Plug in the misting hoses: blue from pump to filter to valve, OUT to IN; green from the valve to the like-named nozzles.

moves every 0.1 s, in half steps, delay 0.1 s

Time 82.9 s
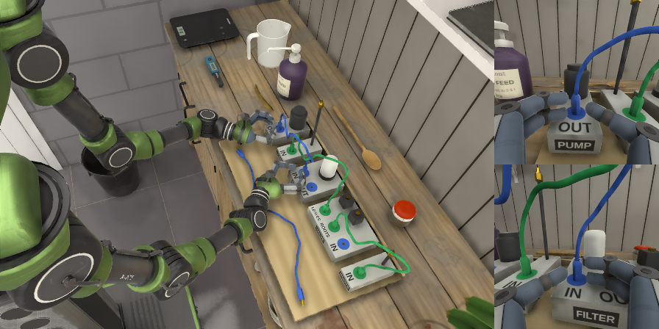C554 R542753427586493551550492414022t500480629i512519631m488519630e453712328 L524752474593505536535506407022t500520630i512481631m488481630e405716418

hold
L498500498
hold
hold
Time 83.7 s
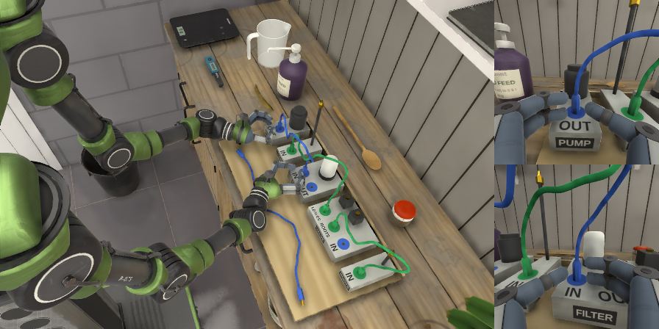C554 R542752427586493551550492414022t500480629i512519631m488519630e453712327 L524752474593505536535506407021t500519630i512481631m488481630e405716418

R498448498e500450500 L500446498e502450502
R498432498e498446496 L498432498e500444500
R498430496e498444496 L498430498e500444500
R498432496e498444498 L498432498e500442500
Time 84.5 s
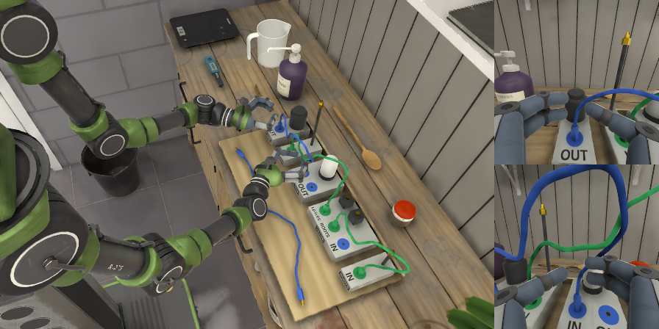C554 R542733427586493551550492414022t500480629i512519631m488519630e452695326 L524733474593505536535506407021t500519630i512481631m488481630e405699417

R498458498e508442510 L498458498e506444506
hold
hold
hold
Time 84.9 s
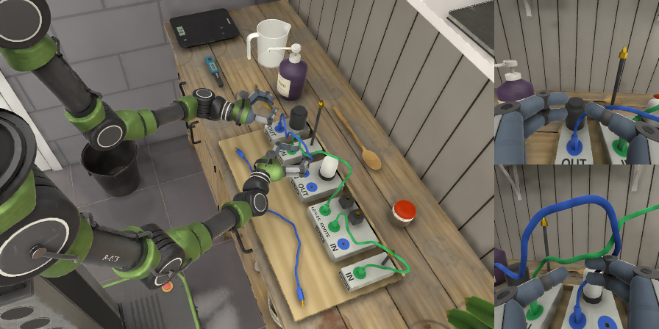C554 R542728427586493551550492414022t500480629i512519631m488519630e453688327 L524728474593505536535506407021t500519630i512481631m488481630e405692418

hold
hold
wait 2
R497506478500492494500 L494504492502508504500
R499514456500482488500 L486512488506518510500
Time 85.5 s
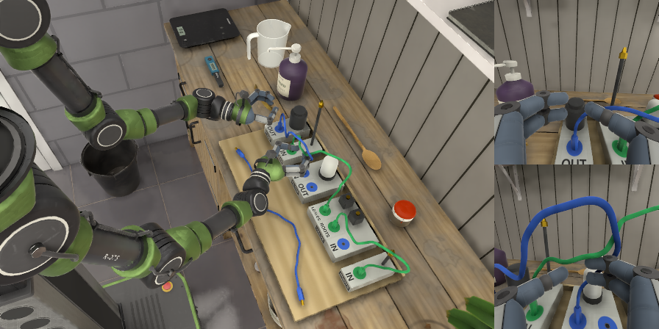C554 R542728426585492552551492414022t500480629i512519631m488519630e453688327 L524728474594505535535506406021t500519630i512481631m488481630e405692418

R498530420497466480500 L475524483511534522500
R497540390493454474500 L465536477513546534500
R494550368483444476500 L457546473515554544500
R494554356473438479500 L453550471518554551500
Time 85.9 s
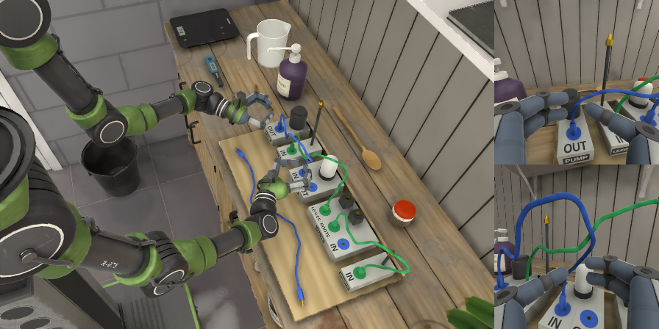C554 R542734412571485569566482427022t500480629i512519631m488519630e456688321 L520734470597517515512516402021t500519630i512481631m488481630e406691421

R491556350460440485500 L451552469522550557500
R491558348448446492500 L451552467526544559500
R491556348434456496500 L451552467530536561500
R491554350426468500500 L451550465534530561500
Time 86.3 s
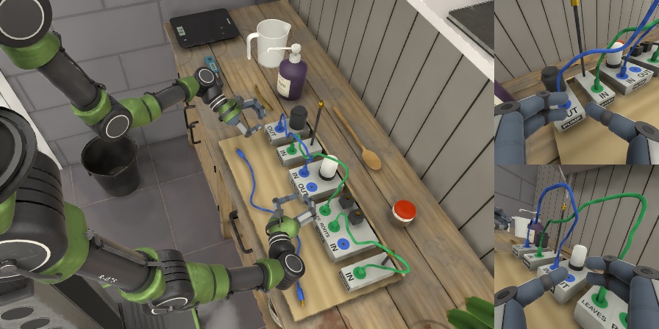C554 R540743390546501589583462458022t500480629i512519631m488519630e459689311 L512743465589546495481527406021t500519630i512481631m488481630e408691423

R494550358420480500500 L455548465536522559500
R494546366416492503500 L457546467540518555500
R494540378414500501500 L461542471540514551500
R497536386414506501500 L465540473539512547500
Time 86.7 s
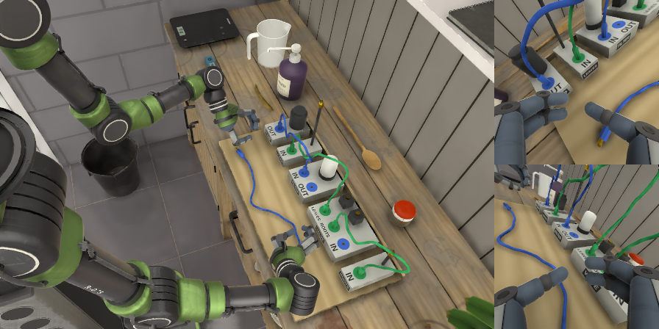C554 R538752369538540584586451485022t500480629i512519631m488519630e452691306 L505751460570571498461537416021t500519630i512481631m488481630e408691420

R497532396414508503500 L467538473537512547500
R497530404416510507500 L469536475533512547500
R497526412416510513500 L473532477530512549500
R498524420418510516500 L475530477522512549500
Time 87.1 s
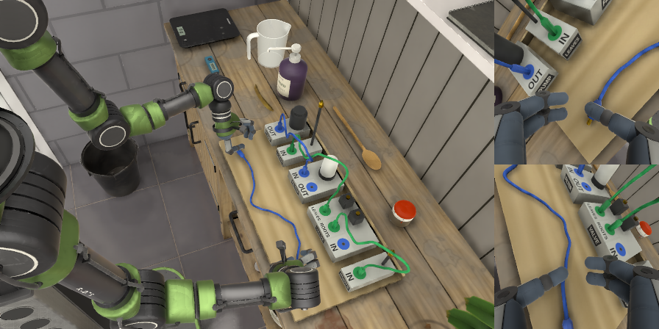C554 R537759352538574556588452504022t500480629i512519631m488519630e448692306 L500758456550586509445540426021t500519630i512481631m488481630e409691417

R500522428419510524500 L477528479516510554500
R502520436423510530500 L479526481508510556500
R502518444429512536500 L484522484502508556500
R503516452439512538500 L486518486498504552500
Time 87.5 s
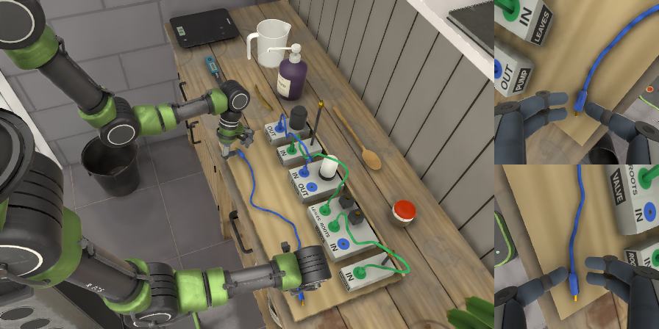C554 R537763340526595518594471516022t500480629i512519631m488519630e457690310 L496763453524596513431526432021t500519630i512481631m488481630e419689420

R501508468457510529500 L490512492497502538500
R499502482
hold
hold
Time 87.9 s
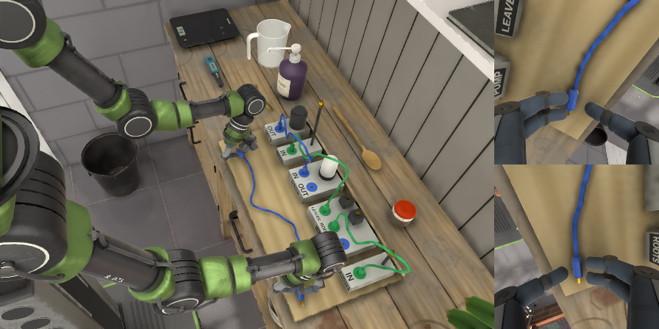C554 R537765336515599500598486516022t500480629i512519631m488519630e465686313 L495765452508599512428514432021t500519630i512481631m488481630e426686422

hold
L498498498
hold
hold
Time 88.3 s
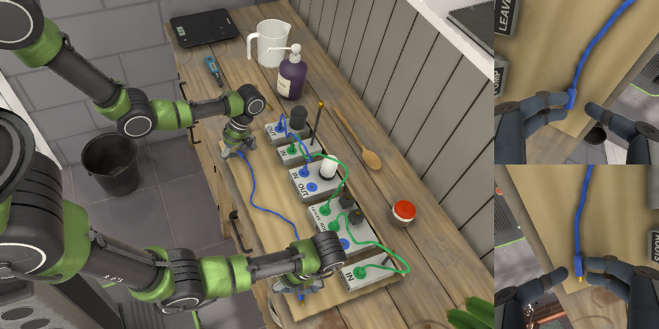C554 R537765336514599499598486516022t500480629i512519631m488519630e466686314 L494765452507599512428513432021t500519630i512481631m488481630e427685422

R500500502
L500498500
hold
hold
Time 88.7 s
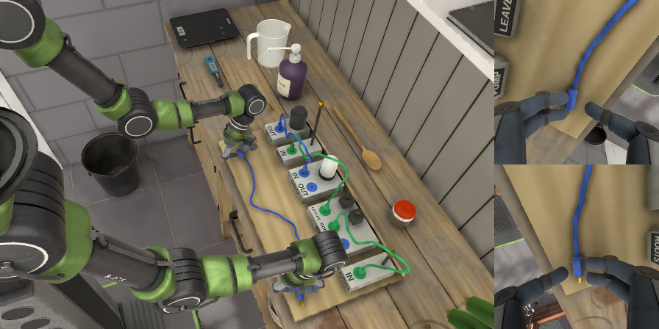C554 R537765336514599499598486516022t500480629i512519631m488519630e466686314 L495765452507599512428513432021t500519630i512481631m488481630e427685422

hold
R500504500498500508500 L504506502494508506500
R502510500496500516500 L508512504488516512500
R504514502497498524500 L512516508484522516500
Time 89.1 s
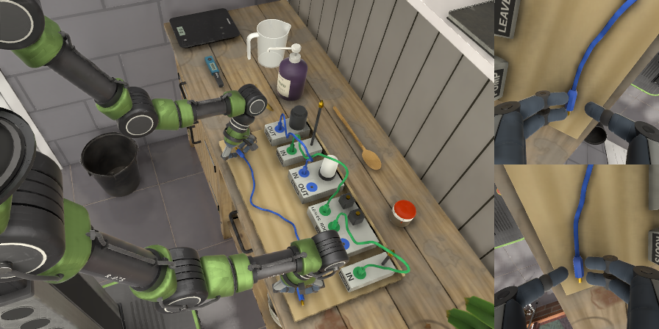C554 R537765336511599498598489516022t500480629i512519631m488519630e469685315 L495765452505599509425510435021t500519630i512481631m488481630e430684424

R506516502497498526500 L512516508485522518500
R504520500 L508520504488516514500
R500522500498500510500 L502522502492510508500
R496518498 L498518498
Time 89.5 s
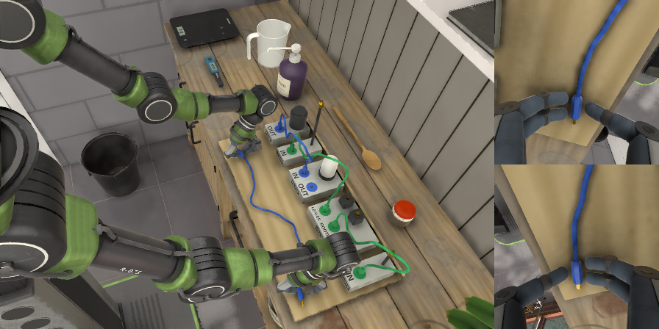C554 R538768336500600497599500517022t500480629i512519631m488519630e478680317 L497769453498600502419500441021t500519630i512481631m488481630e439678428

hold
hold
hold
Lt500501500
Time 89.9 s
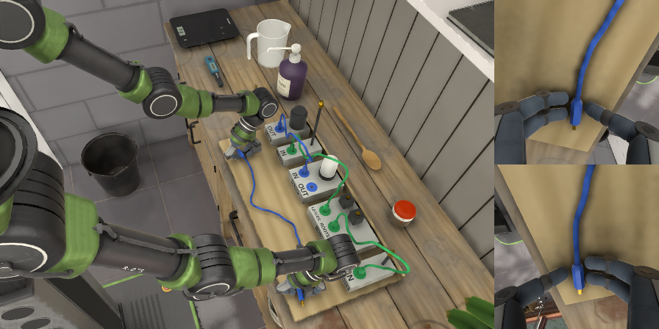C554 R538770336499600497599501516022t500480629i512519631m488519630e480678318 L497770453497600501418498443021t500519630i512481631m488481630e443675430

hold
hold
hold
R496496498 L496498498
R494496498
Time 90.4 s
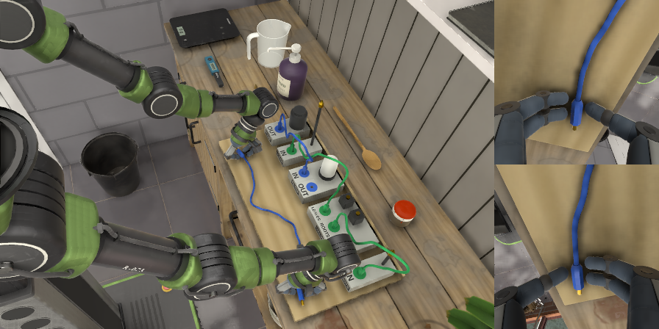C554 R538770336499600497599501516022t500480629i512519631m488519630e480678318 L497770453497600501418498443022t500520630i512481631m488481630e443675430

hold
Lt500500499
hold
hold
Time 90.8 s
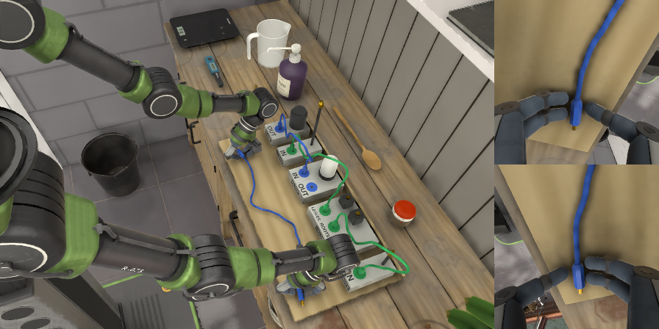C554 R538770336499600497599501516022t500480629i512519631m488519630e480678318 L497771453497600501418498443022t500520629i512481631m488481630e443675430

Rt500505500i500495500m500495500 Lt500496500i500505500m500505500
hold
Rt500505500i500495500 Lt500496501i500505500
Rt500505500i500495500m500495500 Lt500496501i500505500m500505500
Rt500505500i500495500m500495500 Lt500495500i500505500m500505500
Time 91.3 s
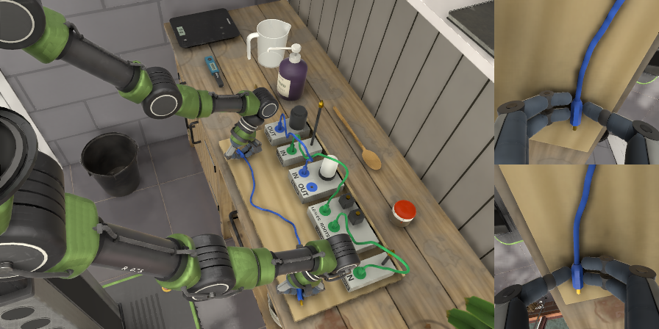C554 R538770336499600497599501516012t500486629i512514631m488515631e480678318 L497770453497600501418498443012t500515630i512486631m488486631e443675430

Rt500499500i500495500m500501500 Lt500500499i500505500m500501500
Rt500502499i500498499m500498499 Lt500499499i500501499m500501499
Rt500505497i500497498m500496498 Lt500496498i500502498m500503498
Rt500508496i500496497m500494497 Lt500493497i500503498m500505498
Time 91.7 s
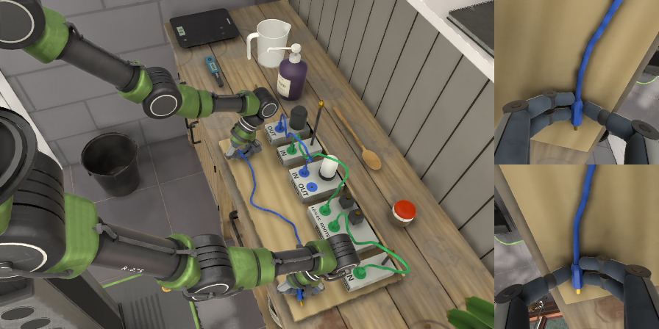C554 R538770336499600497599501516010t500486630i512512631m488514631e480678318 L497771453497600501418498443010t500515629i512489631m488487631e443675430

Lt500494498m500504499
Rm500495498
Lt500496498m500504498
hold
hold
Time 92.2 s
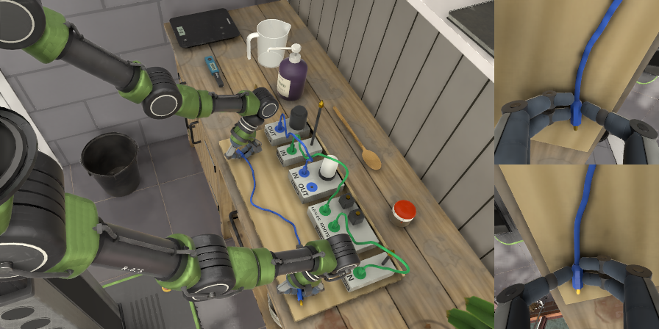C554 R538770336499600497599501516009t500487629i512512631m488514631e480678318 L497770453497600501418498443009t500513629i512488631m488487631e443675430

hold
hold
L494496500
hold
hold
